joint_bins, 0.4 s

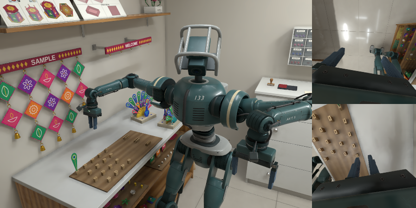R joints 92 108 -94 102 -89 81 -13, 293 -573 950, 12 3 -99, 12 -99 -1, 24. L joints -8 109 17 111 111 -92 26, 362 409 1081, 0 0 -100, 0 -100 0, 110. Torso joints 396. Base. Camera 1086 607 1632, -71 -60 -37, -63 77 -3

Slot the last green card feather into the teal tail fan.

121 86 129 119 127 100 155 57 128 128 128 128 128 128 128 255 128 128 128 128
